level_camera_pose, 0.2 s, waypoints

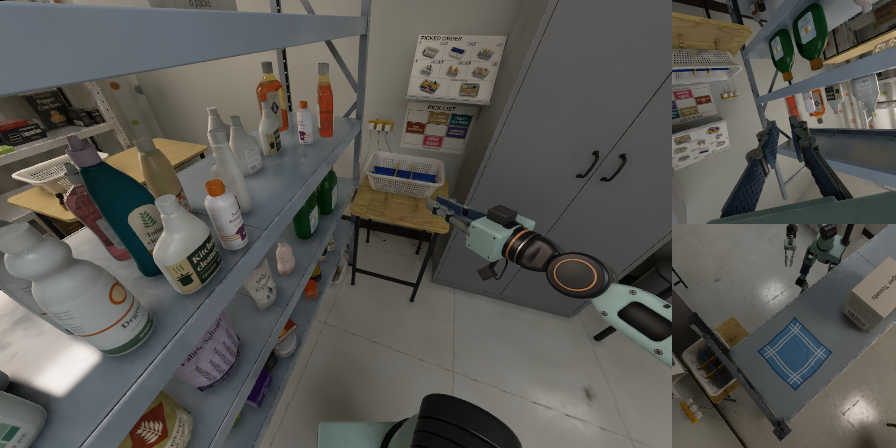R 247 338 471, -41 18 90, -91 0 -42, 20. Base. Head 0 40. Camera 1536, 0 65 76, 100 0 0
R562584368459518590409500458020 B500500500 E500500

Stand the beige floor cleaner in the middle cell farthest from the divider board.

R562584367459518590409501459020 B475516545
